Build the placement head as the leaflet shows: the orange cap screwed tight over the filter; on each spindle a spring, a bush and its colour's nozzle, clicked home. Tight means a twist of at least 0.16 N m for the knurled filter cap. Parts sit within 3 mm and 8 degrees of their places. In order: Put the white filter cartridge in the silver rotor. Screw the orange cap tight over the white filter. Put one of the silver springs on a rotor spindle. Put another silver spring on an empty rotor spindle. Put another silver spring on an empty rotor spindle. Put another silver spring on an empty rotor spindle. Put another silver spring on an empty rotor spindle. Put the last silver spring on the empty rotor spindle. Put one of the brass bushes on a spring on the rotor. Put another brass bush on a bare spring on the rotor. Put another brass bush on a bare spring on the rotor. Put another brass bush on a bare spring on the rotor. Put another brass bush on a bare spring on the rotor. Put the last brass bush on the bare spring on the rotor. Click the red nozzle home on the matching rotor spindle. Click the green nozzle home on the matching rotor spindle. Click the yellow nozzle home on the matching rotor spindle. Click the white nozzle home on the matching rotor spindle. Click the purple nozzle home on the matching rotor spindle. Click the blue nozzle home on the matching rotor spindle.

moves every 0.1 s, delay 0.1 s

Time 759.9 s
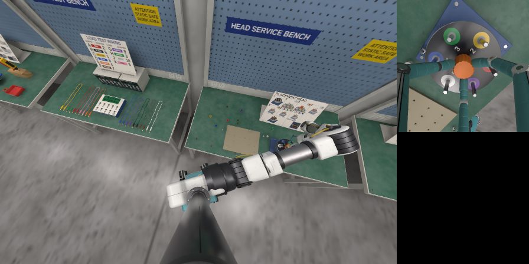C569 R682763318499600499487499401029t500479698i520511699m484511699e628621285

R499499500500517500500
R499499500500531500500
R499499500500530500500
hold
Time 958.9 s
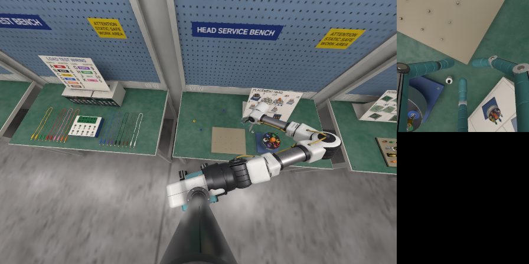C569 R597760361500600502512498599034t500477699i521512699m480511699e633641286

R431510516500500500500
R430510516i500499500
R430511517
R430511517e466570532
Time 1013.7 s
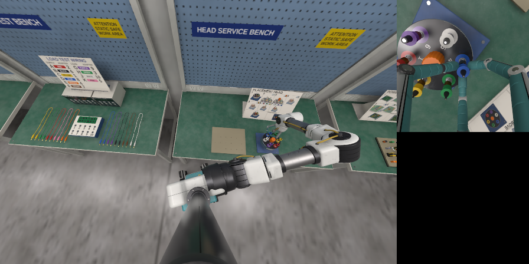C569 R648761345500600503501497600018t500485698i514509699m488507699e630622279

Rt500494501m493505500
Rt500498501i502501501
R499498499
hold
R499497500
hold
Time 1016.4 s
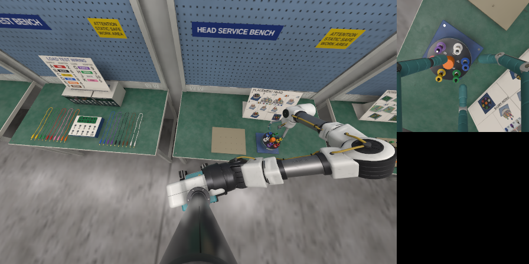C569 R639729338500600500501500600058t500465699i531517700m470518699e621600265

R516539513t500502500i497498500m503498500
R517543514t500510497i487493496m513493496
R517542513t500503500i498499500m502499500
R513536511500500499500t500509498i490495498m509495498
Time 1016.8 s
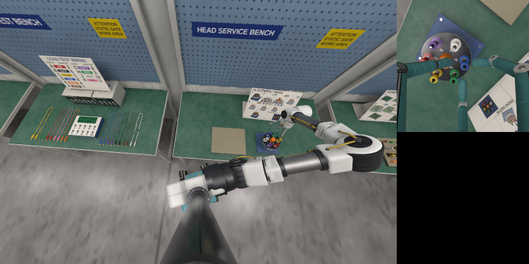C569 R644740341500600500501500600034t500475699i520511698m480512698e626608271

R510529508t500497502i504503503m496502503
R506523505i504502501
R503520502
R501518501i502501500
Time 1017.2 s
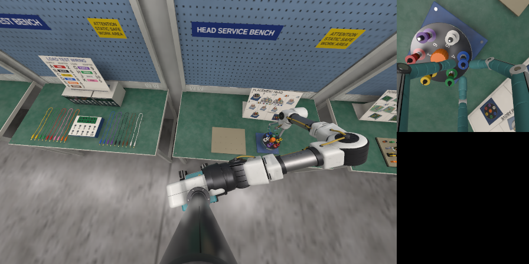C569 R647751345500600500501500600029t500479699i517510699m482510700e629617276

R500518500
R499517499
R499515498
R499510498
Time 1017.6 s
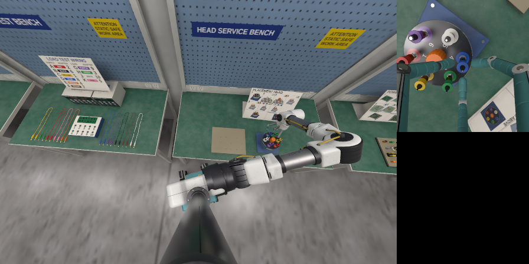C569 R648757345500600500501500600032t500478700i519511699m481511700e630622278

hold
hold
hold
hold
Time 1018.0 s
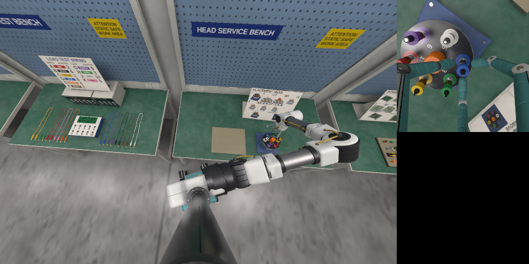C569 R648760345500600500501500600032t500478700i519511699m481511700e630623279

Rt500506500i496498501m505497500
hold
Rt500506500i496497500m506497500
Rt500506500i495497500m506497500
Rt500506500i495497500m505497500
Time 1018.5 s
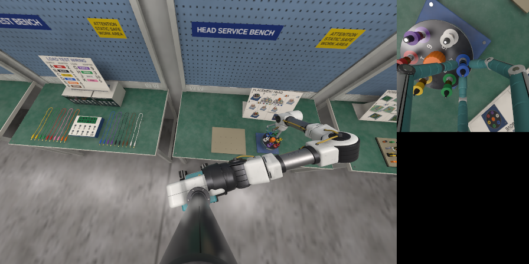C569 R648760345500600500501500600018t500485700i514508700m488507700e630623279

Rt500506500i495497500m506497500
Rt500500499i495497499m501499499
Rt500505498i494497498m507496497
Rt500509496i489494495m512493494
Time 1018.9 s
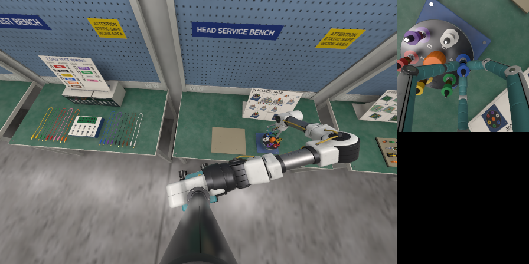C569 R648760345500600500501500600014t500487700i512507700m488507701e630623279

Rt500508498i493496497m510494497
Ri493496497m509495497
hold
Ri492495497
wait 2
Rt500511496i486492494m515492494
R499499499t500519493i477487490m524487489
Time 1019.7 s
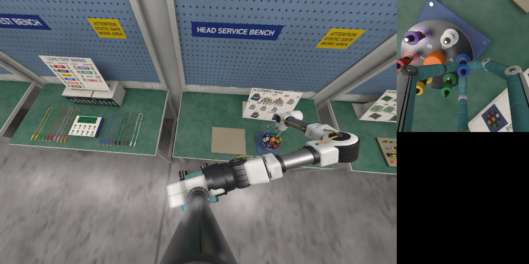C569 R648760345500600500501500600012t500488700i511507700m489506700e630623279

R499500499t500522491i474484487m528484486
R499502499i474484487
R498504500t500520492i473484487m527485487
R498505500t500521491i471483485m529485485
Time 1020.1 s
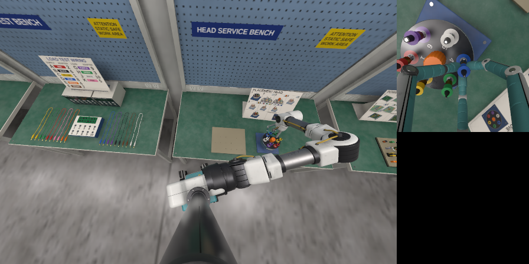C569 R648761345500600500501500600010t500490699i511507699m491505699e630624279

R498507500t500524490i468481483m532483483
R498508499t500527488i465479480m536481480
R498509499t500528488i463478479m537481480
R498510499
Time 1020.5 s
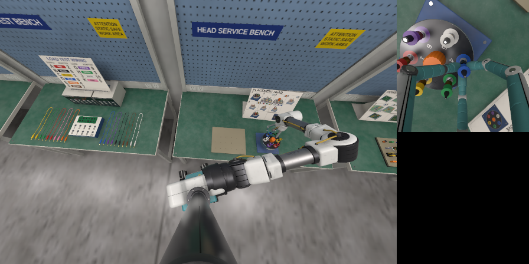C569 R649761346501600500501500600009t500490698i511506699m491504699e631624280

Ri464477480m537482480
hold
R498503500
R498500500
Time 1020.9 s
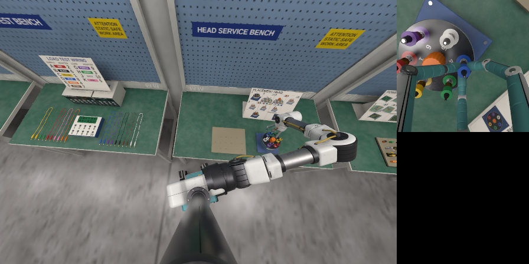C569 R649762346501600500501500600009t500490698i510507699m491504699e632625281

R498497500m538483480
R498495500
hold
hold
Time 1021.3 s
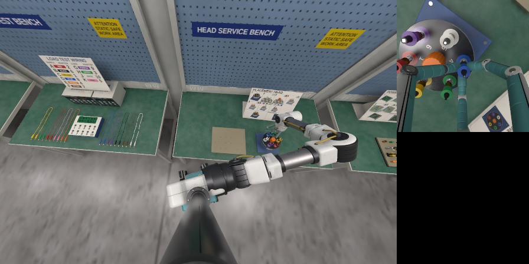C569 R649762345500600500501500600009t500490698i510507699m491504699e631625280

hold
Rt500514495i481487492m520491492
Rt500500499i499500500m500499500
Rt500499500i501501500m499500500
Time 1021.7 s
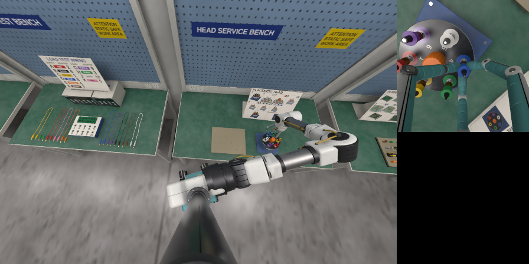C569 R648762345500600500501500600010t500489698i511507700m490505699e630624280

Rt500499500i501501500m499501500
Rt500500499i502501499m500501499
Rt500499499i502501499m499501499
Rt500492500i506504500m492505499
Rt500490501m492506500
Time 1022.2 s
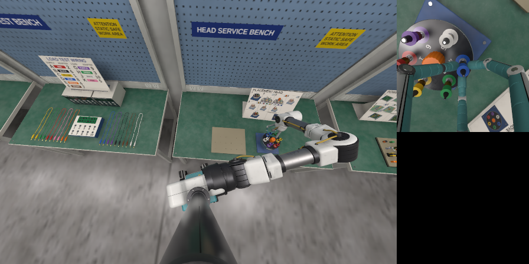C569 R648761345500600500501500600016t500486698i513508699m487506699e630624279

Rt500493501i504502500m495504500
Rt500498501
Rt500501500i501500500
R499498499t500501500
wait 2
R499490499
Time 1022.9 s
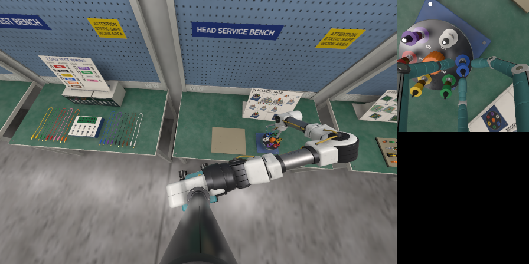C569 R648761345500600500501500600032t500478699i519511699m481511699e630624279

R498482499t500496500i503502500m497502500e498493499
R496470497t500491500i508505500m492505500e496484495
R493462494t500487500i512507500m488507500e494477492
R488454490
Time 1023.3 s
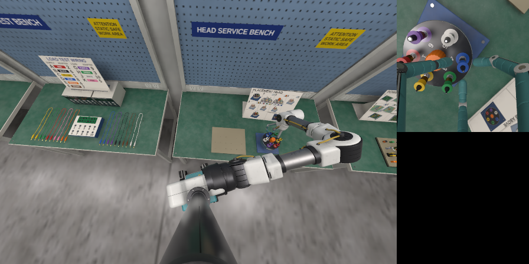C569 R648756345500600500501500600045t500471699i524514699m475514699e629621278

R484449486
R480448483
R480449482
R482455484500500501500
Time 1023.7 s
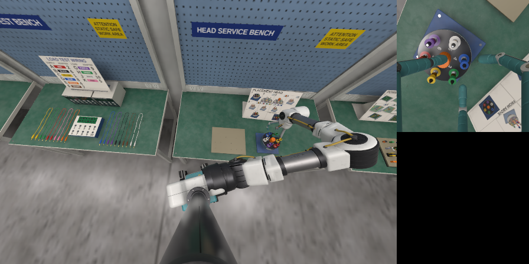C569 R643740341501600500501500600060t500464699i531518699m468518699e625609273

R485463487
R490475491
hold
hold
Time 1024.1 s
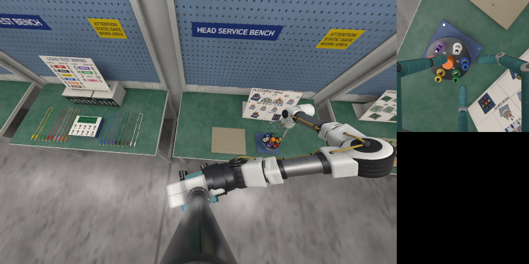C569 R639729338500600501501499600060t500464699i531519699m468518699e622600266

hold
hold
hold
hold
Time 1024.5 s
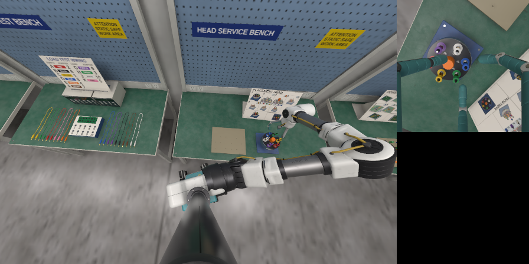C569 R639729337500600500501500600060t500464699i531519699m468518699e621600265

hold
hold
hold
hold
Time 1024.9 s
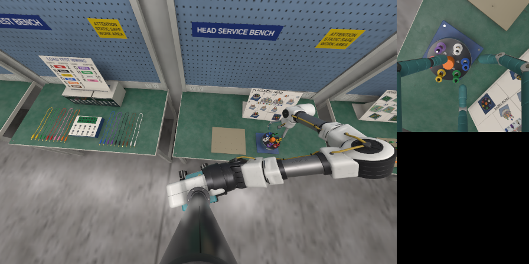C569 R639729338500600500501500600060t500464699i531519699m468518699e621600265

hold
hold
hold
hold
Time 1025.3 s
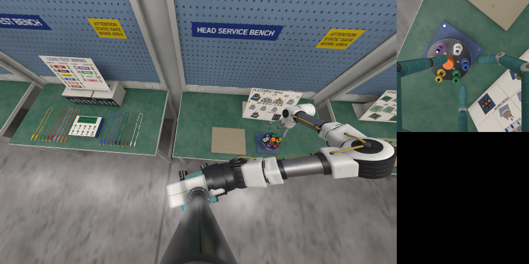C569 R639729338500600500501500600060t500464699i531519699m468518699e621600265

done
